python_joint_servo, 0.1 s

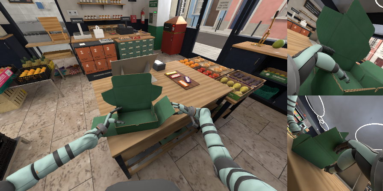R joints 26 21 10 68 144 -99 -58, 507 -201 928, 25 83 -50, 15 48 86, 55, tips 13 5 104, 18 73 106, 4 73 105. L joints 22 48 -48 102 68 18 45, 482 101 934, 24 -96 -11, -95 -21 -21, 81, tips 15 10 102, 18 -89 104, 4 -90 105. Torso joints 282. Base. Camera 121 -6 1417, 74 -5 -67, -6 -100 0
right.servo_j([0.449, 0.368, 0.182, 1.191, 2.505, -1.724, -1.014])
right.gripper.move(0.055)
right.move_thumb(0.013, 0.005, 0.104)
right.move_index(0.018, 0.073, 0.106)
right.move_middle(0.004, 0.073, 0.105)
left.servo_j([0.390, 0.836, -0.835, 1.782, 1.190, 0.321, 0.781])
left.gripper.move(0.081)
left.move_thumb(0.015, 0.010, 0.102)
left.move_index(0.018, -0.089, 0.104)
left.move_middle(0.004, -0.090, 0.105)
torso.move(0.282)
base.move(0.000, 0.000, 0.000)

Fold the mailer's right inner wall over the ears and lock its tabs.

right.servo_j([0.431, 0.323, 0.160, 1.277, 2.438, -1.653, -1.001])
right.move_index(0.018, 0.073, 0.105)
right.move_middle(0.003, 0.073, 0.105)
left.servo_j([0.398, 0.833, -0.860, 1.764, 1.165, 0.355, 0.806])
left.move_thumb(0.013, 0.012, 0.101)
left.move_middle(-0.001, -0.089, 0.105)
